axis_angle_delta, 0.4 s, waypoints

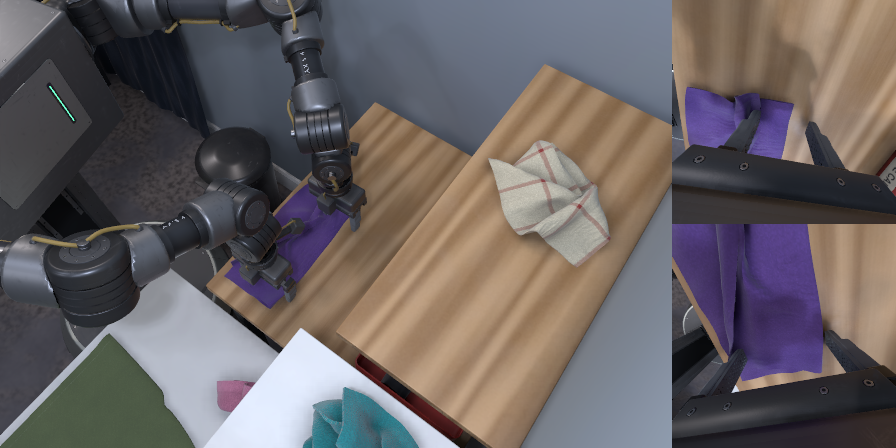R 522 35 814, -3 1 -100, 98 -19 -3, 110. L 595 225 818, 8 -1 -100, 98 -19 8, 64. Base. Camera 858 -269 1842, -23 41 -88, 90 44 -3

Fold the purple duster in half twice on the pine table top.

right position: 0.1 0.0 -0.1; rotation: -0.16 0.99 0.01 0.1
left position: 0.6 0.0 -0.3; rotation: -0.35 -0.93 -0.10 1.5; gripper: 5.2
base: 0.0 0.0 0.0
